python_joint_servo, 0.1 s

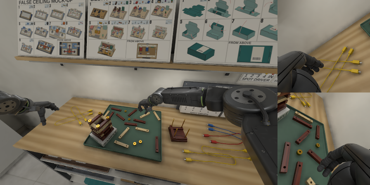R joints 103 13 -120 78 106 -29 4, 586 47 118, 1 0 -100, 56 83 0, 22, tips 12 22 104, 20 57 105, 5 56 105, -8 33 56, -18 33 50. L joints 36 116 -48 113 89 -39 28, 401 518 204, 0 0 -100, -97 -26 0, 81, tips 13 10 103, 18 -89 104, 3 -90 105, -11 -90 102, -24 -88 86. Torso joints 709. Base. Head 9 34. Camera 141 11 578, 82 12 -56, 15 -99 0
right.servo_j([1.793, 0.221, -2.102, 1.359, 1.859, -0.513, 0.063])
right.gripper.move(0.022)
right.move_thumb(0.012, 0.022, 0.104)
right.move_index(0.020, 0.057, 0.105)
right.move_middle(0.005, 0.056, 0.105)
right.move_ring(-0.008, 0.033, 0.056)
right.move_little(-0.018, 0.033, 0.050)
left.servo_j([0.627, 2.024, -0.839, 1.979, 1.546, -0.688, 0.497])
left.gripper.move(0.081)
left.move_thumb(0.013, 0.010, 0.103)
left.move_index(0.018, -0.089, 0.104)
left.move_middle(0.003, -0.090, 0.105)
left.move_ring(-0.011, -0.090, 0.102)
left.move_little(-0.024, -0.088, 0.086)
torso.move(0.709)
base.move(0.000, 0.000, 0.000)
head.move(0.149, 0.597)

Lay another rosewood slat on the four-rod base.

right.servo_j([1.793, 0.224, -2.103, 1.361, 1.859, -0.513, 0.062])
right.move_ring(-0.008, 0.034, 0.055)
right.move_little(-0.018, 0.033, 0.049)
left.servo_j([0.627, 2.025, -0.836, 1.982, 1.544, -0.690, 0.501])
base.move(0.000, 0.045, 0.000)
